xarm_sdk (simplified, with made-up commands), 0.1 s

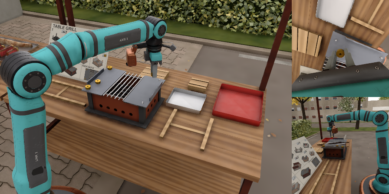R 717 -80 185, 0 0 -100, -63 -77 0, 25. Base. Camera -106 -711 796, 62 52 -59, 64 -77 0
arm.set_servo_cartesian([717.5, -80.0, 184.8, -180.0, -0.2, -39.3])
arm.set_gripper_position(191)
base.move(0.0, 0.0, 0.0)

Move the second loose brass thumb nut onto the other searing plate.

arm.set_servo_cartesian([717.2, -80.2, 184.7, -180.0, -0.1, -39.7])
arm.set_gripper_position(0)
